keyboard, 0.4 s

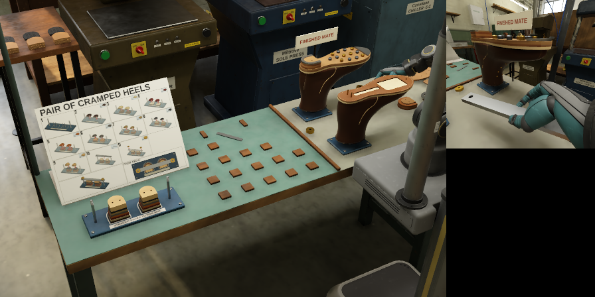R 556 1043 1799, -51 73 -44, -65 0 76, 8, tips 13 25 104, 12 55 105, 5 37 56. Base. Camera 1133, -1 59 81, 100 2 0

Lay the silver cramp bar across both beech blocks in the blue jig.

> d20 r90 s11 e3 x8 thumb 0 -5 3 index -1 5 4 middle 0 1 -2
